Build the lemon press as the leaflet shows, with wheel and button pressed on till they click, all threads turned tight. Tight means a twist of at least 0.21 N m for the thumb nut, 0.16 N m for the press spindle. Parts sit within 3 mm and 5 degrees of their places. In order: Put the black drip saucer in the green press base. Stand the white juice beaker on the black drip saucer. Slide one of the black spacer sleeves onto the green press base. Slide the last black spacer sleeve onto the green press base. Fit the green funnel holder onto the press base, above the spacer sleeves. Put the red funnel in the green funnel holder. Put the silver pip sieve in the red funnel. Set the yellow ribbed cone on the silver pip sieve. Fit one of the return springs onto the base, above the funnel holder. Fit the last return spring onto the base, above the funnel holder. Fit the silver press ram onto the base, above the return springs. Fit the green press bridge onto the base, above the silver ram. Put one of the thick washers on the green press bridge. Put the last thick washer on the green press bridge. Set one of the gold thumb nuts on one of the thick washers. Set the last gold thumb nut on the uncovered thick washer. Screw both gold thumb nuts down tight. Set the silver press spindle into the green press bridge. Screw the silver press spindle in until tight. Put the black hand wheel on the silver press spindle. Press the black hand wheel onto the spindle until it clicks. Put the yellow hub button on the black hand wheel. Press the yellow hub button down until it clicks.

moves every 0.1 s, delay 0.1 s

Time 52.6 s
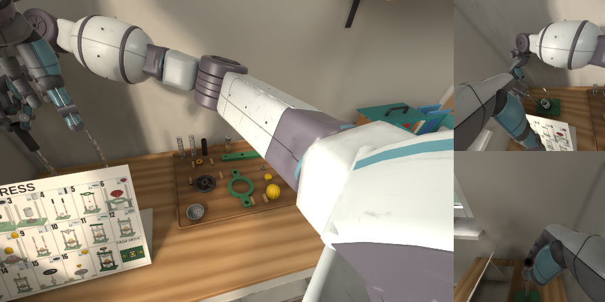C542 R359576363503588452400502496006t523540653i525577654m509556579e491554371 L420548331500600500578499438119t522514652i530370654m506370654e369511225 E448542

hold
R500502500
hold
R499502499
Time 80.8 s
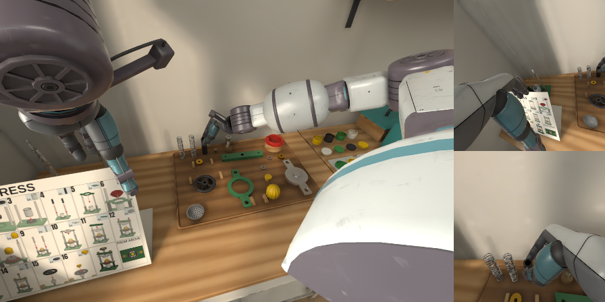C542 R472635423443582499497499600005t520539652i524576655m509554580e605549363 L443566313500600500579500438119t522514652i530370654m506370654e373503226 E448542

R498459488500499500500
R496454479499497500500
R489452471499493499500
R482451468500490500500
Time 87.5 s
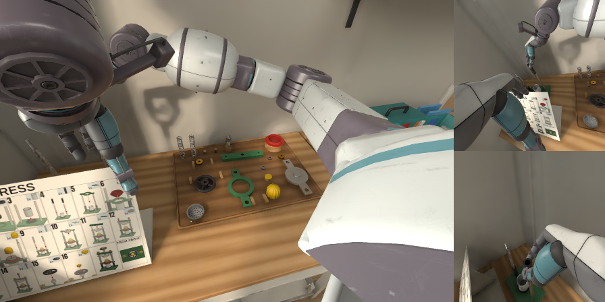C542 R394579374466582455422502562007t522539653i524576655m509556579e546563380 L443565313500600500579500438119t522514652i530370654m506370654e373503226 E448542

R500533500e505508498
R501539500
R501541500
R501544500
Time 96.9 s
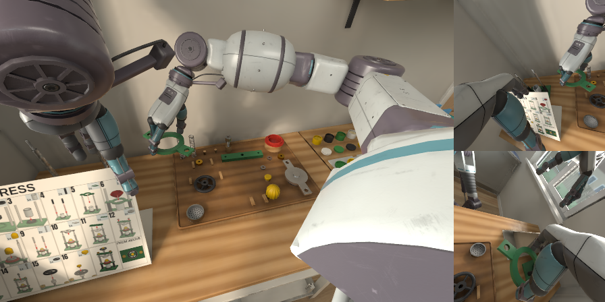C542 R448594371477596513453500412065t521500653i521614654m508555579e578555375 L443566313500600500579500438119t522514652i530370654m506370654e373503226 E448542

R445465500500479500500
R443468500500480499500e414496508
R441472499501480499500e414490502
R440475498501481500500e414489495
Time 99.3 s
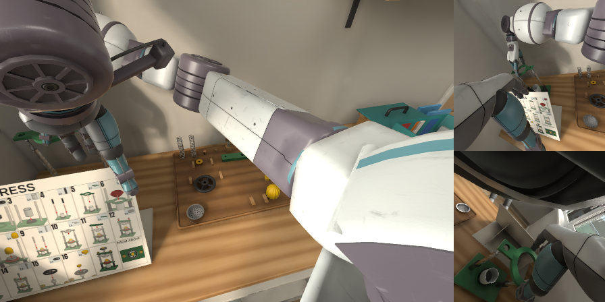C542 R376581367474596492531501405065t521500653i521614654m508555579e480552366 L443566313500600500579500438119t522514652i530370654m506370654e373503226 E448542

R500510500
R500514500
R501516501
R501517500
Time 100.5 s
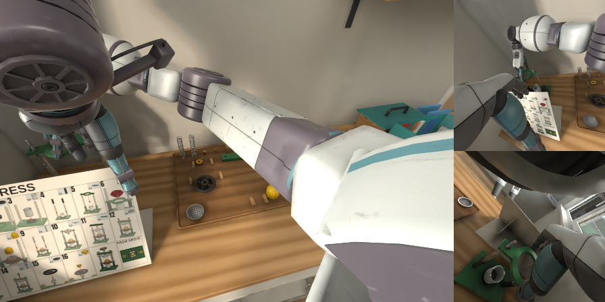C542 R376594367474596492531501405065t522500653i521614654m508556578e481559366 L443566313500600500579500438119t522514652i530370654m506370654e373503226 E448542

R501508500
R501517500e503506501
R500526501e503510500
R500531501e502513499
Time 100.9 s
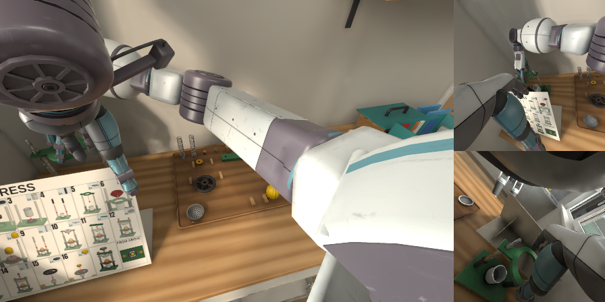C542 R377599367474596493531501405065t522500653i521614654m508556578e482560366 L443566313500600500579500438119t522514652i530370654m506370654e373503226 E448542

R500537500e502517498
R500539500e502517497
R500541500e501518496
R500538500e500516496
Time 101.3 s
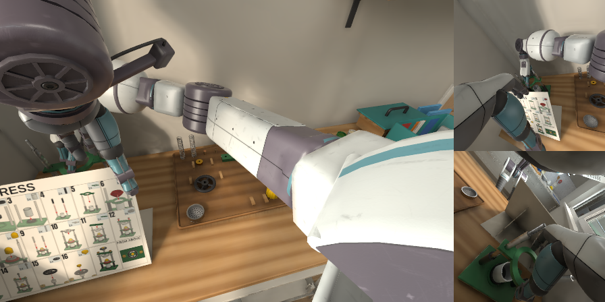C542 R377615367474596492531501405065t522500653i521614654m508556578e483567365 L443566313500600500579500438119t522514652i530370654m506370654e373503226 E448542

R501533500
R500525500
R500518500
R500512500t500513501i500488501
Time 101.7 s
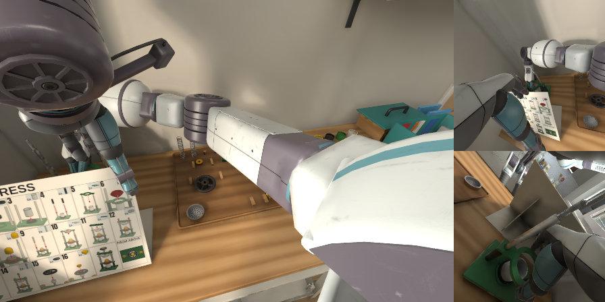C542 R377629367474596492531501405065t522500653i521614654m508556578e482573363 L443566313500600500579500438119t522514652i530370654m506370654e373503226 E448542

R500505500t500504500i500496500
Rt500499500i500501500
hold
Rt500499500
Ri500501500
Rt500497500i500502500
Rt500493500i500508500m500499504
Rt500494500i500506500m500498509
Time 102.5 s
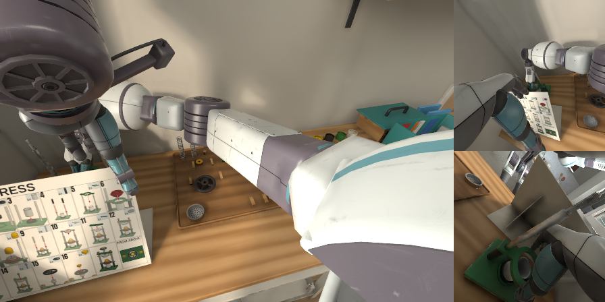C542 R377631367474596492531501405070t521497653i521617654m508556578e482575362 L443566313500600500579500438119t522514652i530370654m506370654e373503226 E448542

Rt500499500m500498509
Rm500500508
Rm500500506
hold
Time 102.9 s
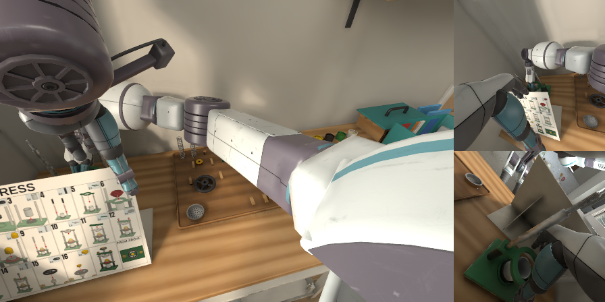C542 R377631367474596492531501405076t522493653i521623654m508554589e482575362 L443566313500600500579500438119t522514652i530370654m506370654e373503226 E448542

Rm500500502
hold
R500499500
R500492500
R499482500500501500500
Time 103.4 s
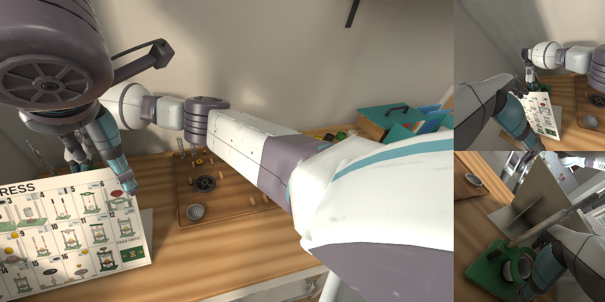C542 R377630367474596492531501405075t522493653i521623654m508554593e482575362 L443566313500600500579500438119t522514652i530370654m506370654e373503226 E448542

R497472500500502500500
R495465499500504499500e498482504
R492455500500506499500e497477504
R492448501500508499500t500503500i500496500e497476504
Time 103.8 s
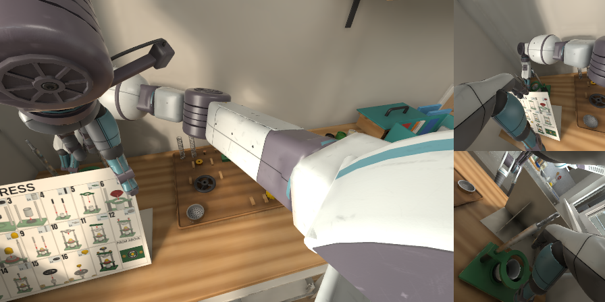C542 R375617367474596494526501404075t522493653i521623654m508554593e482570364 L443566313500600500579500438119t522514652i530370654m506370654e373503226 E448542

R499449504500509499500t500506500i500493500e504478507
R509455507500509499500t500509500i500491500e513482511
R524464512500509498500t500510500i500494500e527489516
R536470515499510498500t499506500i500493500e540493520
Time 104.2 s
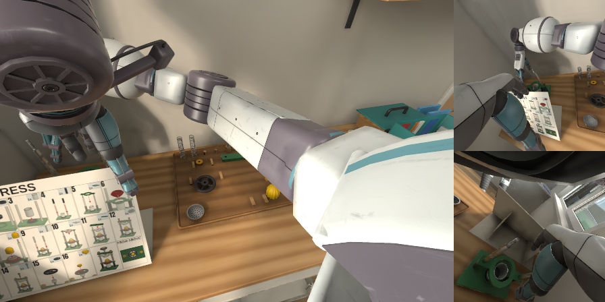C542 R376596369475597498513501401063t522501653i521614654m508554593e484561367 L443566313500600500579500438119t522514652i530370654m506370654e373504226 E448542

R548479518499512498500t499501500i500497500e554498523
R556486520499514498500t500505501i500493501m500500499e564501522
R560494521499515498500t500501500i500498500m500500501e569504519
R561498521499515498500t500503500i500496500m500500501e570503514
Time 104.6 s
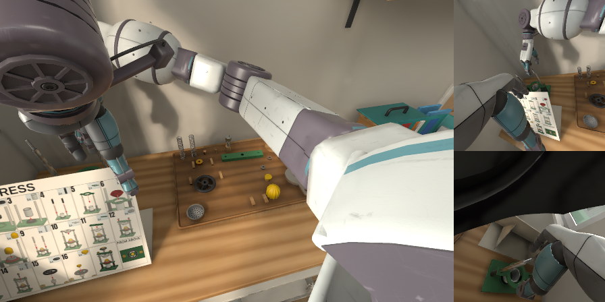C542 R398588377478598502494501400054t521507654i521608655m508554592e506559376 L443566313500600500579500438119t522514652i530370654m506370654e373504226 E448542

R562503521499516497500t501507500i501493500m500500497e570503510
R561505521498517497500t501500500i500502500m500501500e571502505
R560508520498517497500t500498500m500500501e569500501
R560508521498518497500e568495497
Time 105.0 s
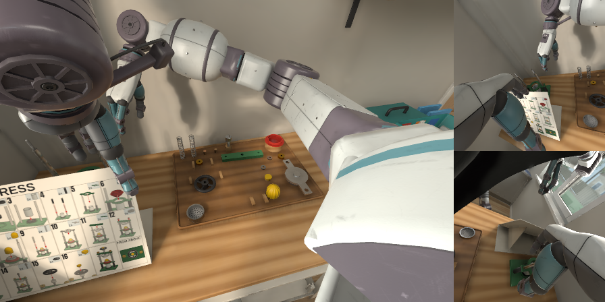C542 R424589386483598506469501405050t522510654i521606655m508555592e537560381 L443566313500600500579500438119t522514652i530370654m506370654e372504226 E448542

R560511521498518497500e567494493
R559511520498518498500e565491490
R559513520498518498500
R559513521498518498500
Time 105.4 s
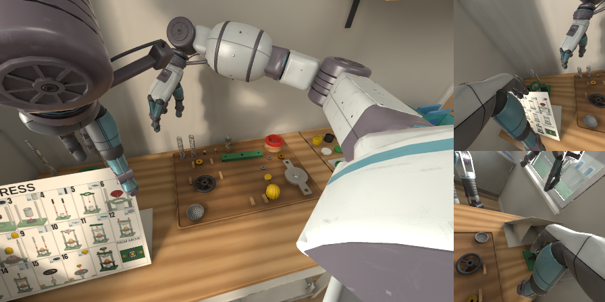C542 R450594395488599508444500417054t521508654i521609655m508554593e567557378 L443566313500600500579500438119t522514652i530370654m506370654e372504226 E448542

R558514521498518498500
R558516521498518497500
R558517521498518498500
R557517521498517498500
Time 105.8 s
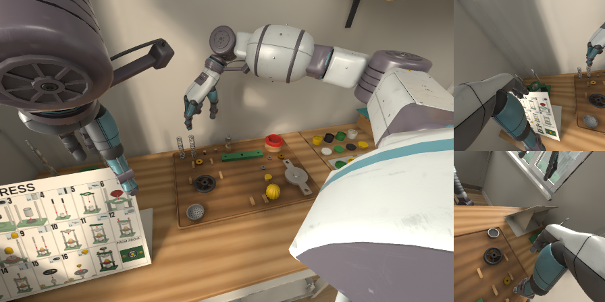C542 R476600405494599508424501435054t521508654i521609654m508554593e592551370 L443566313500600500579500438119t522514652i530370654m506370654e372504226 E448542

R557518521498517498500
R556519522498517499500
R556519523498516499500
R556520523498515499500e525482480
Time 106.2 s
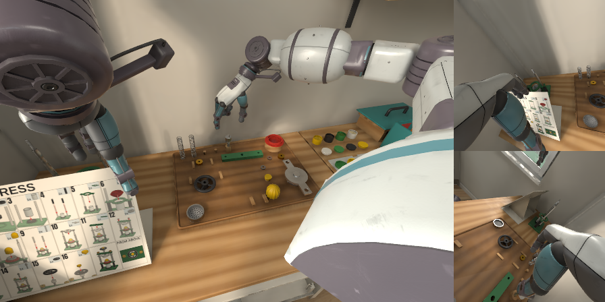C542 R501608414498600506410500457054t521508654i521609654m508554593e610541360 L443566313500600500579500438119t522514652i530370654m506370654e372504226 E448542

R556522523498515499500e521486482
R555523523498514499500e518487483
R555524524498513499500e513489487
R553526524499512499500e509493491
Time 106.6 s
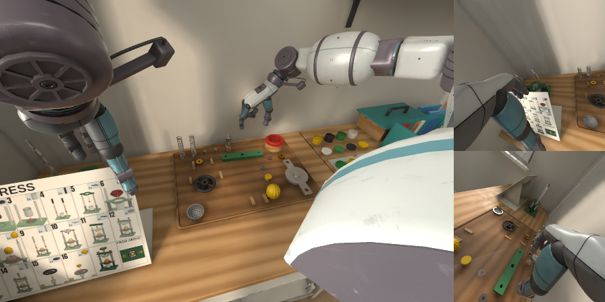C542 R526617424500600502403500478054t521508654i521609654m508554593e619533352 L443565312500600500579500438119t522514652i530370654m506370654e373503226 E448542

R549526524499511500500e506497494
R543527522499509500500e502501498
R534525518500507499500e499504502
R524523514500505499500
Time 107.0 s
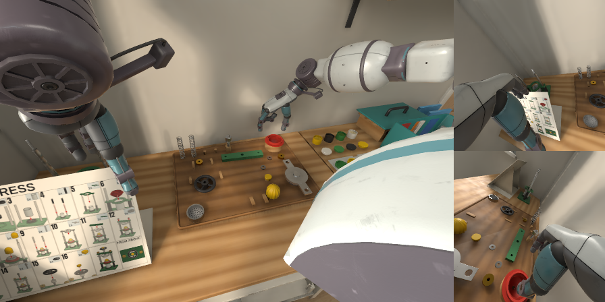C542 R546629434499600500400499493054t521508654i521609654m508554593e622532350 L443566313500600500579500438119t522514652i530370654m506370654e372504226 E448542

R513520508500503499500
R504517503
R500510501
R500503500
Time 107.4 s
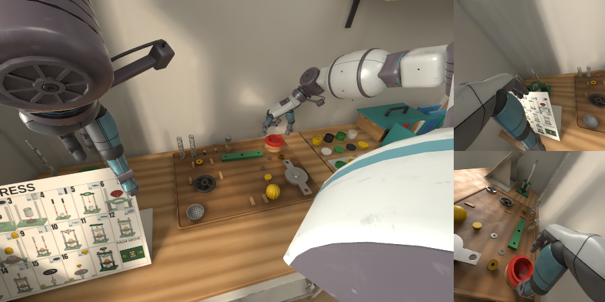C542 R551638437500600500400500497054t521508654i521609654m508554593e620535351 L443566313500600500579500438119t522514652i530370654m506370654e373504226 E448542

hold
hold
hold
hold
R500509500
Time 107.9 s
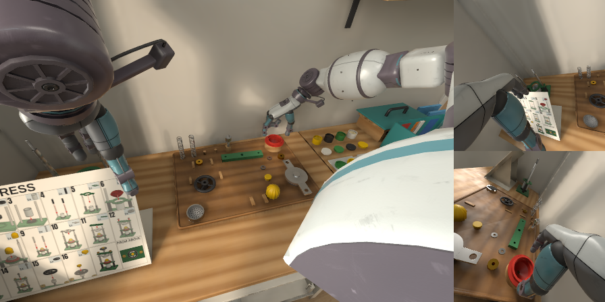C542 R551638437500600500400500497054t521508654i521609654m508554593e620535352 L443566313500600500579500438119t522514652i530370654m506370654e372504226 E448542

R500517500t500501500i500498500
R500518500t500505500i500494500
R499514500t500508500i500491500
R499507500t500510500i500490500
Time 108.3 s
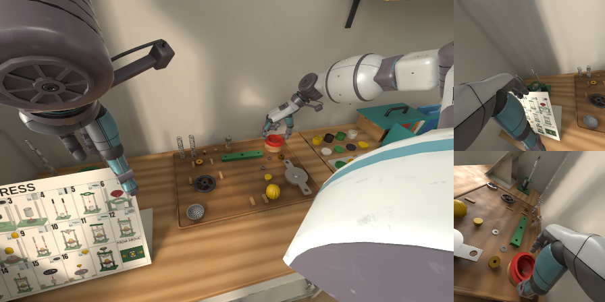C542 R551643437500600500400500497051t521509653i521606654m508554593e619537353 L443566313500600500579500438119t522514652i530370654m506370654e373504226 E448542

R500502500t500510500i500490500
Rt500501500i500497500
Rt500506500i501493500m500500497
Rt501512499i502487499m500499496
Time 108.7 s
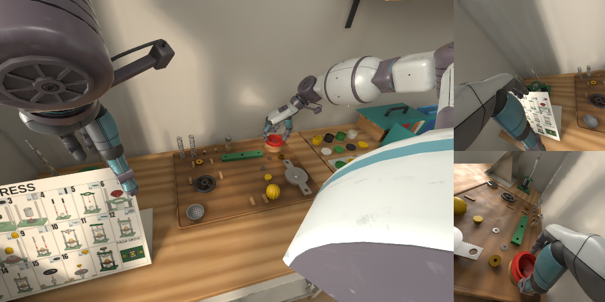C542 R551645437500600500400500497043t521514654i521600655m508554593e618538354 L443566313500600500579500438119t522514652i530370654m506370654e373504226 E448542

Rt501513499i502486499m500500496
Rt501515498i502485498m500500496
Rt501515498m500500496
Rm500500496
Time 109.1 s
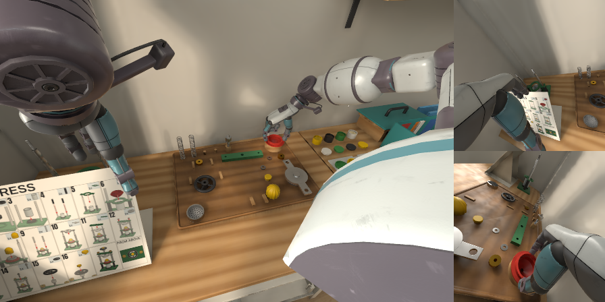C542 R551645437500600500400500497042t522514653i521599655m508554588e618537354 L443566313500600500579500438119t522514652i530370654m506370654e373504226 E448542

Rm500500496
Rt500508500i501493500m500500499
Rt499500500i500500501m500500502
Rt500499500i500501500m500500503
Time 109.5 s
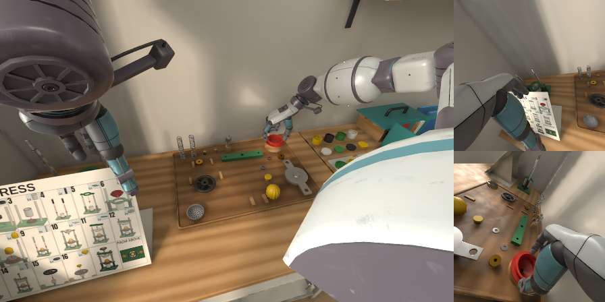C542 R551645437500600500400500497043t522514653i521599655m508554584e618537354 L443566313500600500579500438119t522514652i530370654m506370654e373504226 E448542

hold
Rt500499500i500500499
Rt500499500i500501500
Rt500496500i500504500
Rt500495500i500505500
Rt500497500
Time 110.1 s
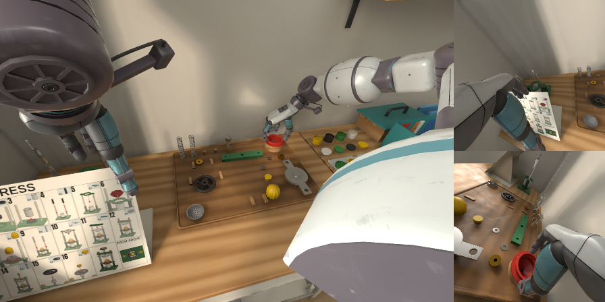C542 R551645437500600500400500497048t521510653i521603654m508554586e618537354 L443566313500600500579500438119t522514652i530370654m506370654e373503226 E448542

Rt501500500i500501500
Rt500502500m500500503
R500501500m500500505
Rm500500505
hold
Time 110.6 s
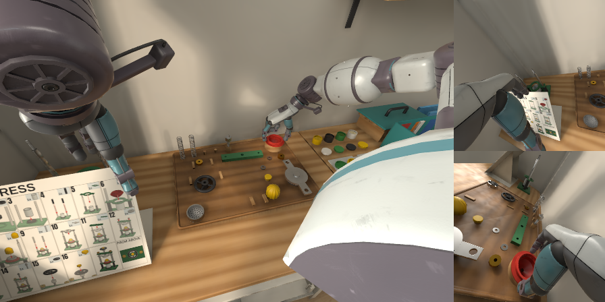C542 R551645437500600500400500497050t521510653i521605654m508554589e618538354 L443566313500600500579500438119t522514652i530370654m506370654e373503226 E448542

Rt500501500
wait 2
R500501500t500504500i500496500m500500501
Rt500505500i500494500
R500502500t500505500
Rt500505500i500494500
Rt500505500
hold
Ri501495500
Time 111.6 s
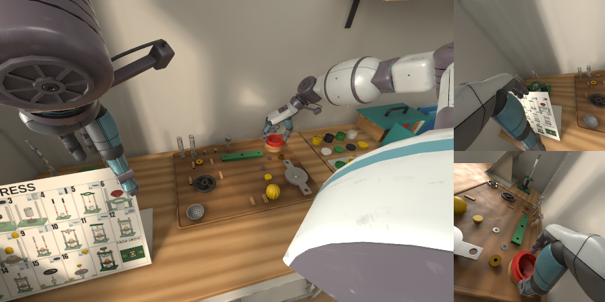C542 R551645437500600500400500497045t521512653i521601654m508554593e618538354 L443566313500600500579500438119t522514652i530370654m506370654e373504226 E448542

Rt501500500i501495500
Rt501501500i501499500
Rt500507500i501494500m500500498
Rt501513500i502488500m500499496
Rt501516499i502485499
Rm500500496
Rt501515499i502485499m500500496
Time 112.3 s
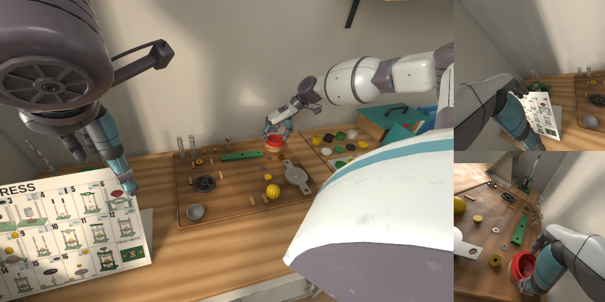C542 R551645437500600500400500497042t521514653i522599655m508553589e618538354 L443566313500600500579500438119t522514652i530370654m506370654e373504226 E448542

Rm500500496
Rm500500496
hold
Rm500500496 Lm500501500
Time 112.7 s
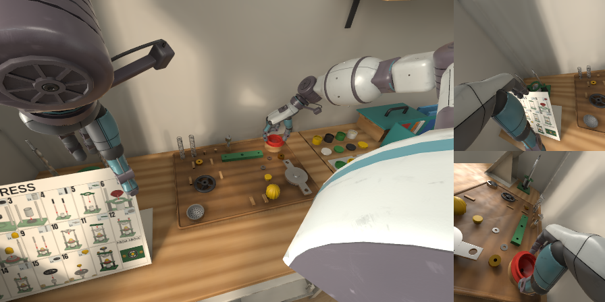C542 R551645437500600500400500497042t521514653i522599655m508554584e618538354 L443566313500600500579500438119t522514652i530370654m506370654e373504226 E448542

Li498500500m500518500
Rm500501497 Li495500500m501556481
Li493500499m502565457
Li494500499m502548444
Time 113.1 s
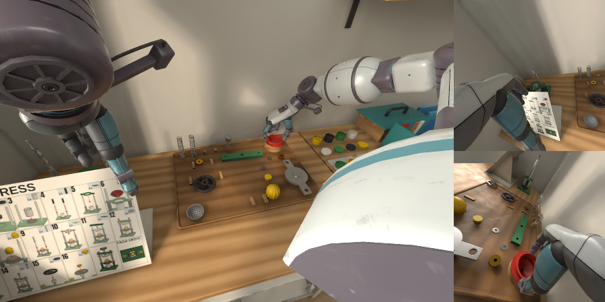C542 R551645437500600500400500497042t521514653i522599655m508554580e618538354 L443566313500600500579500438109t522514652i527371653m506398651e373504226 E448542

Ri501485498m500501499 Lm502520460
hold
hold
hold
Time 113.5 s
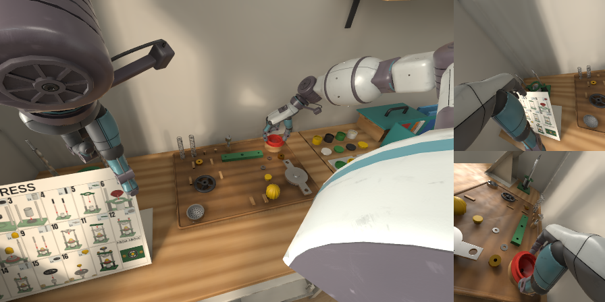C542 R551645437500600500400500497043t521514653i521599654m508555579e618538354 L443566313500600500579500438085t522514652i522371653m508446594e373504226 E448542

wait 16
R500494500 L503509506500501500500t500498501i500509502
R500486500 L507520511500503500500t500495501i500513502
R500476500 L510529515500506500500t500491501i500514501
R497469498 L511535518500509500500t500489501i500511500e503518517
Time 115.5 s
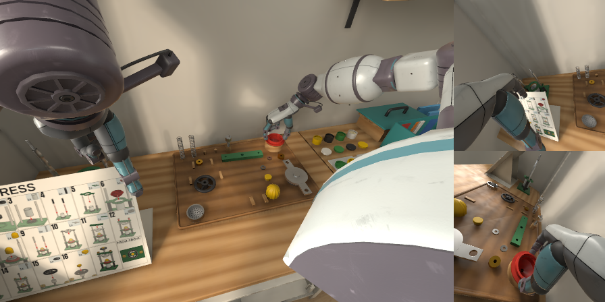C542 R551642437500600500400500497043t521514653i521599654m508555579e619536353 L445570315500600500577500436079t522512652i522379654m508446593e373506229 E448542

R488469488500499500500 L514542522500512500500t500489501i500506500
R477471477500497500500 L517548524501515500500i500506500
R466473468500496500500 L519554524501517500500t500496498e504535521
R459471463499496501500 L519555525501519500500t500494499e505533519
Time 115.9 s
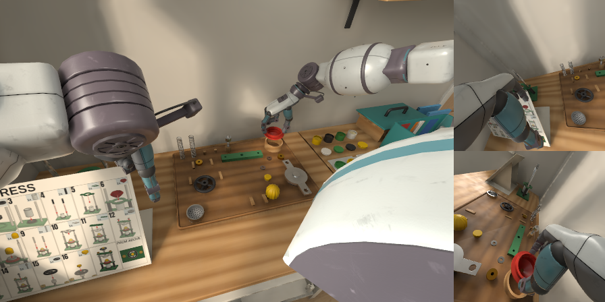C542 R545630432501600501400501494043t521514653i521599654m508555579e622532349 L451588324499600499565500424060t522499654i522391654m508446593e374517238 E448542

R456471460499495501500 L520555524501520499500t500501500i500502500e504536516
R456471459499494500500 L520555523501519499500t500492500i501510500m500500498e506537516
R455472459499494500500 L519556522501518499500t500498500i499500500m500499499e508536516
R455472461499493501500 L518557521501517499500t499496500i499497500e509536515
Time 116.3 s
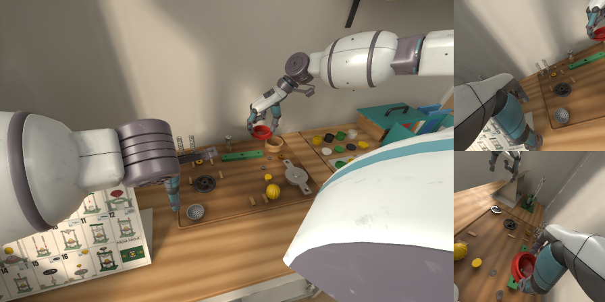C542 R527617415501600501401501487043t521514653i521599654m508555579e625527345 L459611334499600499541499409053t522495653i522397654m508446593e377531246 E448542

R455473461499493501500 L516555519501513499500m500500501e509536514
R454472462499493501500 L514549517501510500500t500499500e510534513
R453473462499492501500 L510542512501506500500e509530510
R452473462500492501500 L507534508e507525507
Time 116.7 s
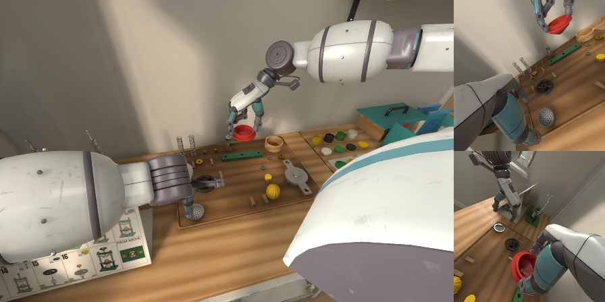C542 R508605398501600501403501477043t521514653i521599654m508555579e623527347 L467634343499600498522499402051t521491653i521394654m508446593e382545253 E448542

R452473463500492501500 L503526505e505520504
R452473463499492500500 L502518502e502514501
R451474464499492500500 L500509501e501507500
R450475465499492500500 Le499502499
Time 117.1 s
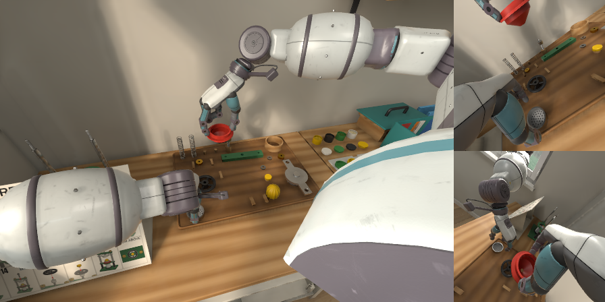C542 R487593381501600501406501466043t521514653i521599654m508555579e615535356 L469646345499600499520499402050t522491653i521394654m508446593e384554256 E448542

R450474466499492501500
R449475466500491501500
R448476467500491500500e441528529
R447477468499492500500
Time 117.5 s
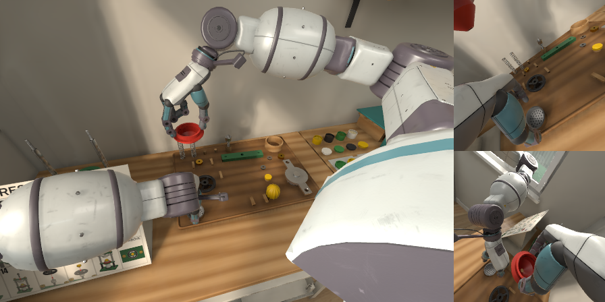C542 R465582366500600501411501454043t521514653i521599654m508555579e596549369 L469647345499600499520500402050t522491653i521394654m508446593e384554256 E448542

R446477469499492501500
R445480470500492501500
R443481472500492500500e424511515
R441484474500492500500e423505510
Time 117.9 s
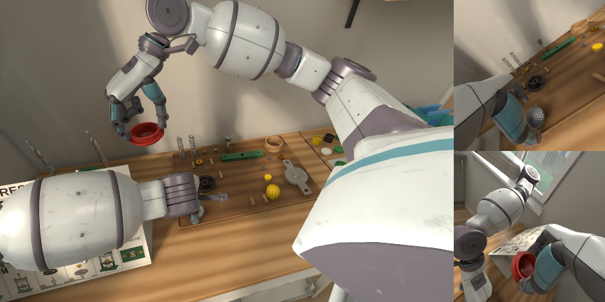C542 R442572352500600500417500444043t521514653i521599654m508555579e565558379 L469647345499600499520500402050t522491653i521394654m508446593e384554256 E448542

R439487478500492501500e424503504
R438491482500492501500e427502499
R437499488500493501500e430502494
R438507494500494501500e437502491
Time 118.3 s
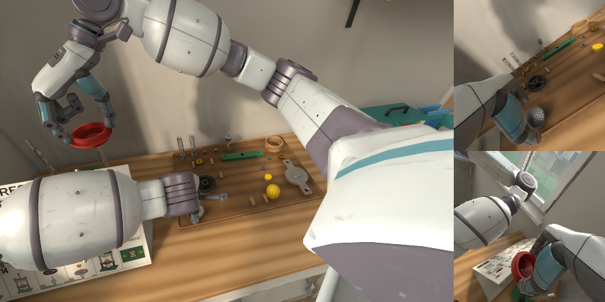C542 R415566343500600500425500434043t521514653i521599654m508555579e532560381 L469647345499600499520500402050t522491653i521394654m508446593e384554256 E448542

R443516504500494501500
R450528513501494501500
R458538523501495501500
R465547529501495501500
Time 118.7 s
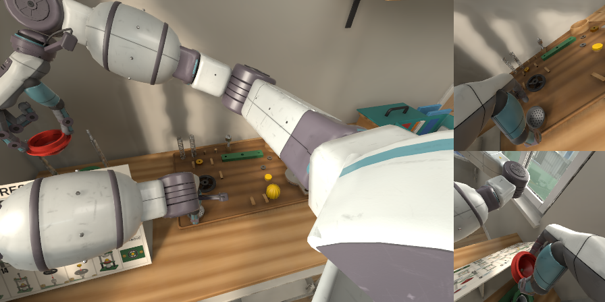C542 R390572343501600500432500427043t521514653i521599654m508555579e507562376 L469647345499600499520500402050t522491653i521394654m508446593e384554256 E448542

R474553533500496501500
R482555534501496501500e490517492
R489555533501497501500e495515494
R494551529
